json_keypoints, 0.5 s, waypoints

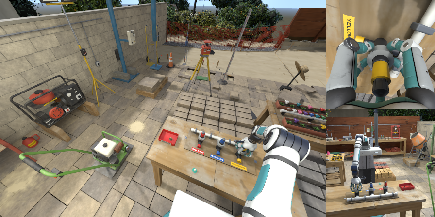R 693 -185 76, 0 0 -100, 78 -62 0, 54, tips 0 -35 147, 33 -11 147, 21 28 147, -21 28 147, -34 -11 147. Base. Camera 20 218 982, 67 28 -69, 39 -92 0
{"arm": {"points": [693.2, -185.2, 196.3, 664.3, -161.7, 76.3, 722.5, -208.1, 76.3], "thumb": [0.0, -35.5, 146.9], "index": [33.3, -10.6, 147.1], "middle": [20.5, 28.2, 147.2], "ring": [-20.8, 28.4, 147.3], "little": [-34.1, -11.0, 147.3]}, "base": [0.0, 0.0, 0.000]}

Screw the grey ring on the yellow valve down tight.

{"arm": {"points": [693.6, -185.8, 195.6, 680.1, -161.0, 75.7, 707.0, -209.8, 75.6], "thumb": [0.0, -6.6, 131.5], "index": [-4.7, 1.6, 122.6], "middle": [-3.2, -3.9, 122.7], "ring": [2.7, -4.1, 122.8], "little": [4.6, 0.6, 122.8]}, "base": [-0.1, -0.1, 0.000]}
